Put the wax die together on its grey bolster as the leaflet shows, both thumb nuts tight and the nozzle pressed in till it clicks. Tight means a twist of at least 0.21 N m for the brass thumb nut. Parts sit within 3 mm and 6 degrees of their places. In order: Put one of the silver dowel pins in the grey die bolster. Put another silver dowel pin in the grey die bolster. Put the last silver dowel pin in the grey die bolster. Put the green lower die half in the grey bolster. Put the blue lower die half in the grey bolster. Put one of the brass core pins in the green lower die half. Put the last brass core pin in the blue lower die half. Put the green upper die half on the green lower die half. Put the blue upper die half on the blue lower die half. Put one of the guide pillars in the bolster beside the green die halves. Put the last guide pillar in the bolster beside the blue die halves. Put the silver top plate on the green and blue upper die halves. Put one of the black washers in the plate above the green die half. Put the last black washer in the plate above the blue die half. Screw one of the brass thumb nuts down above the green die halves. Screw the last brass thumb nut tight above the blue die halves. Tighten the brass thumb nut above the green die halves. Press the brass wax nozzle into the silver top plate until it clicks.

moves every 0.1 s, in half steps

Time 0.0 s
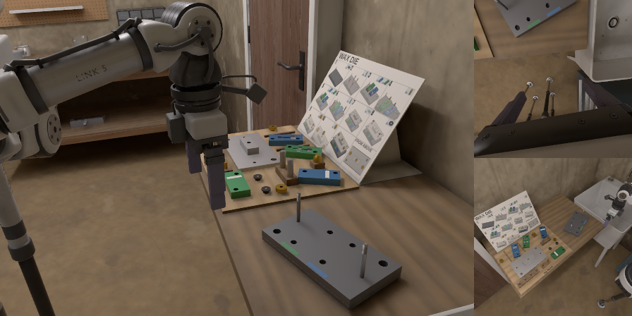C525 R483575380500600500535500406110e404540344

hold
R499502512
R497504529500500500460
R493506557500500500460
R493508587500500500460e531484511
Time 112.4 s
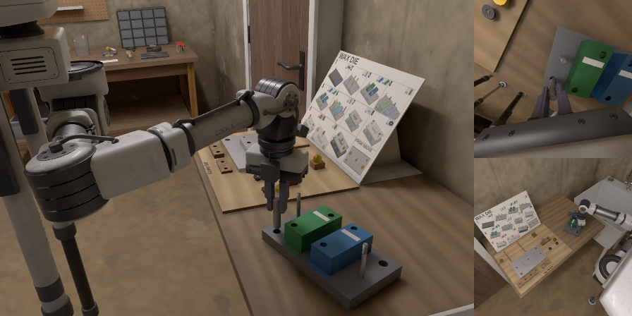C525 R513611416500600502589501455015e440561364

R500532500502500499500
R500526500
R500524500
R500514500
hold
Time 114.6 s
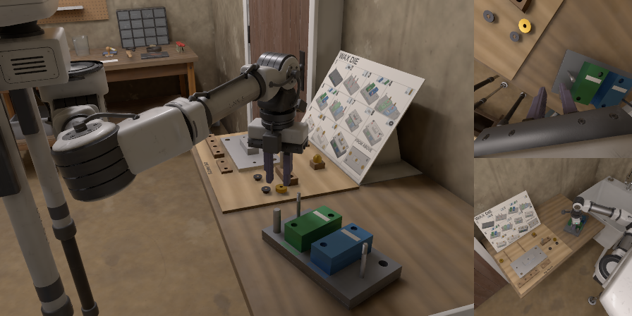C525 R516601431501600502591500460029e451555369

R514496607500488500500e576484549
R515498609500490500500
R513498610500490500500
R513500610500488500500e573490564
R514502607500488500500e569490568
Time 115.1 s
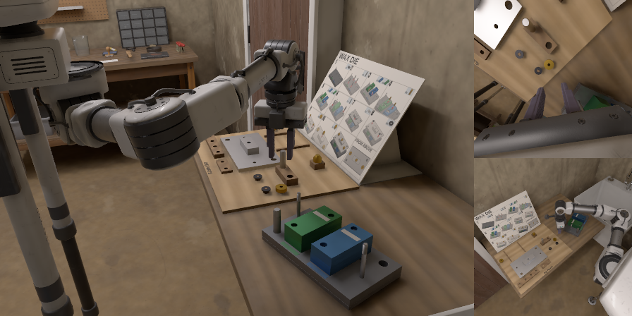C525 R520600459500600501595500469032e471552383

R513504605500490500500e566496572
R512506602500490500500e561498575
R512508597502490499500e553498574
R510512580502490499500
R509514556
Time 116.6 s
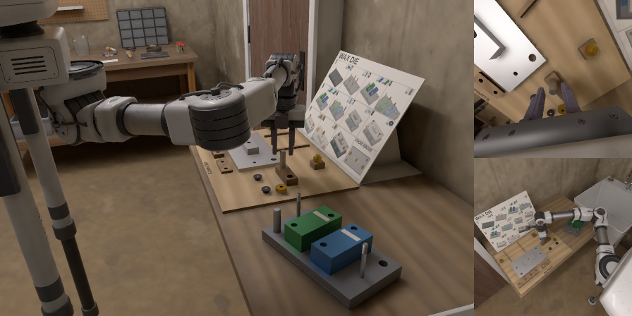C525 R525614488500600501598500479032e489557405

R499532498
R500522500
hold
hold
R500500500500500500468
R500500500
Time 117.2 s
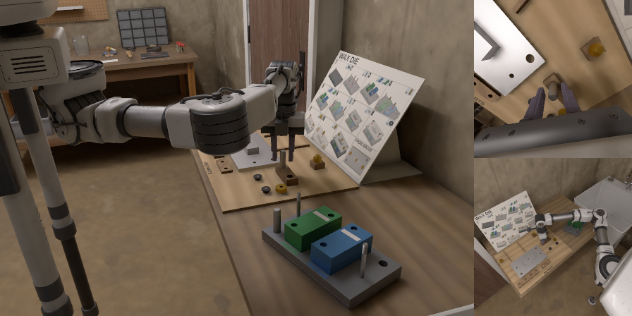C525 R525617488500600501598500479032e489559405

hold
hold
hold
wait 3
R500486500
R500470500
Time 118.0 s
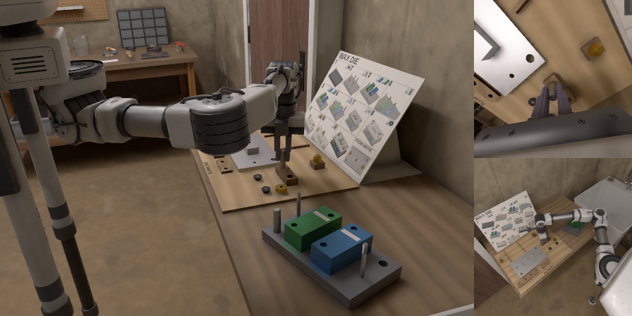C525 R525616488500600501598500479015e489559405

R500458500
R502450499
R506438486500498500500e490464494
R514430466
R523440439500496500500
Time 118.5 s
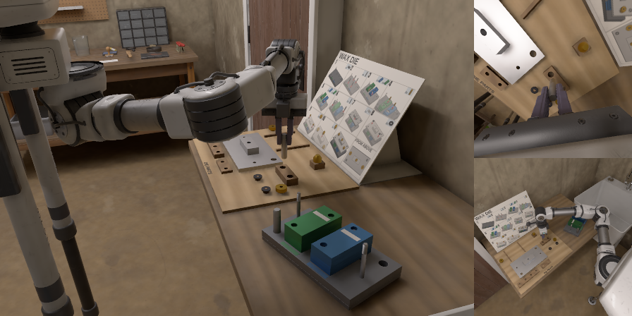C525 R526602484500600501598500480015e487552403

R529456420500494500500
R535474406500492500500e466494450
R539484400500492500500e464496451
R539492397497492499500e466504455
R540498394497492499500e464508456
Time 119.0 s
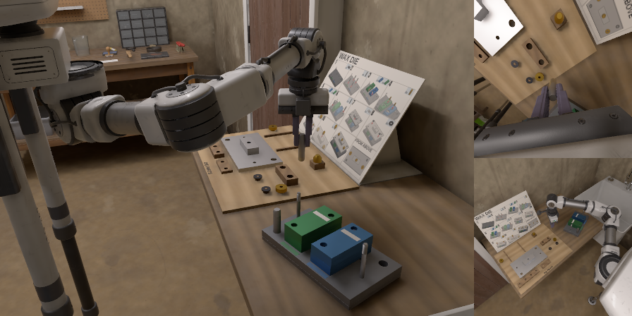C525 R534595460500600501599500486015e478551391

R540500394500492500500e467508461
R540500394500492500500e469508466
R540500394500492500500e471508470
R540500394499492498500e477504476
R540498394499492498500e481506480
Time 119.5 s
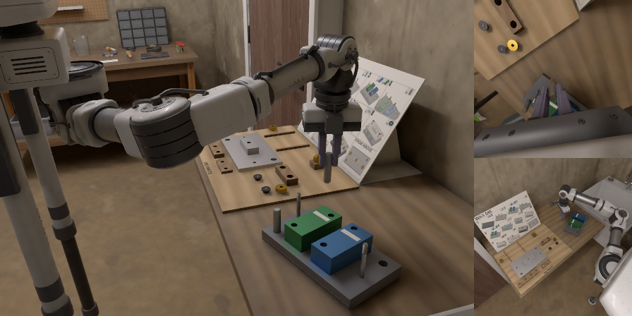C525 R544596433500600501600500494015e471553383

R540498394498492501500e487502488
R539500395498492501500e488502490
R539504397499492498500e495504494
R538508398499494498500e498508496
R538514402499494498500e503508501
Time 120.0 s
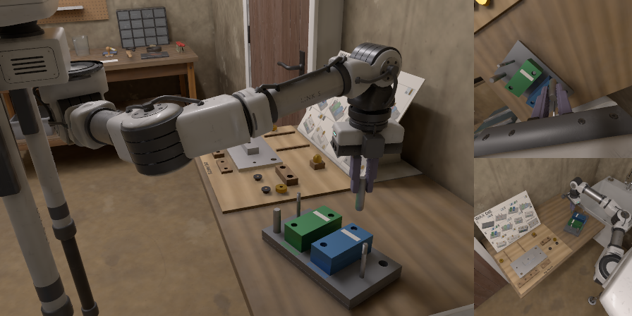C525 R553596405500600501600500501015e468554380

R535526410500494500500e507510505
R530538422498494501500
R520540447497496499500
R510536475
R504522494499498498500
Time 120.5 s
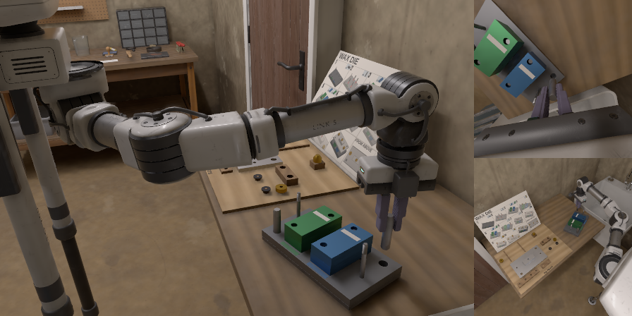C525 R559605388500600500600500505015e470558381

hold
hold
hold
R500520500503502501500
R500540500504502500500
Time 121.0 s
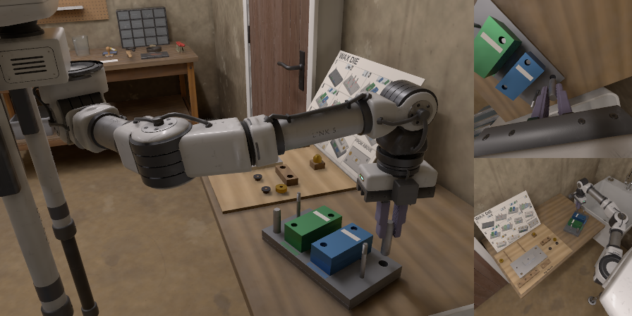C525 R559608388500600502600500505015e470560381

R500544500
R500532500
R498524501e494506496
R498522501
R500514500
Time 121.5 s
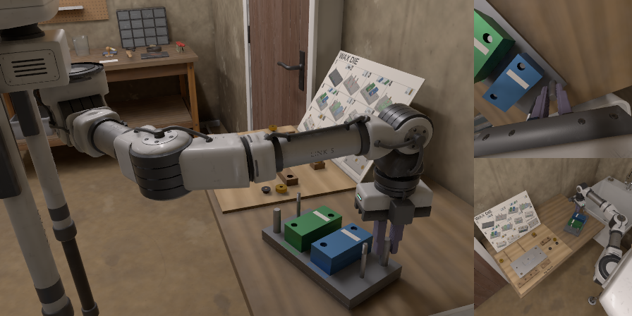C525 R559616388501600502600499505015e469564380

hold
hold
R500502500500500500514
R500502500500500500511
hold
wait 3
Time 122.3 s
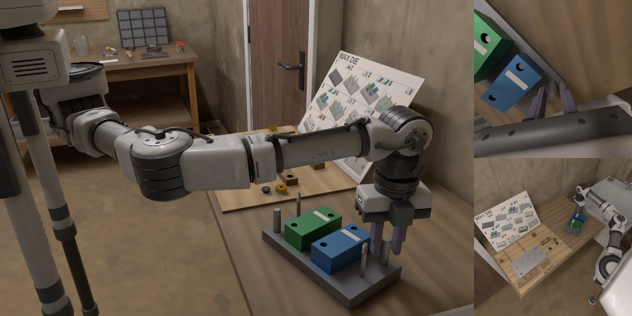C525 R559617388501600502600499505026e469565380

R500496500
R500484500
R500470500
R500458500
R499452503
